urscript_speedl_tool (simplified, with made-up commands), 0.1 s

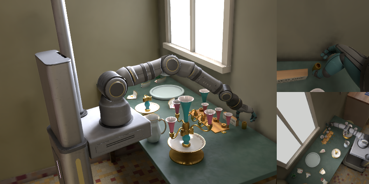R 487 706 1256, 8 94 33, 97 0 -25, 49, tips 13 9 104, 20 70 105, 5 70 105. Base. Camera 761, -3 38 92, 100 7 0

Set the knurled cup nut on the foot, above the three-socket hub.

speedl(in_tool([-0.026, -0.003, 0.066, 0.00, 0.00, 0.00]), a=5)
rq_move(131)
set_thumb([0.000, 0.000, 0.000])
set_index([0.000, -0.011, 0.000])
set_middle([0.000, -0.011, 0.000])
set_base([0.000, 0.000, 0.00])
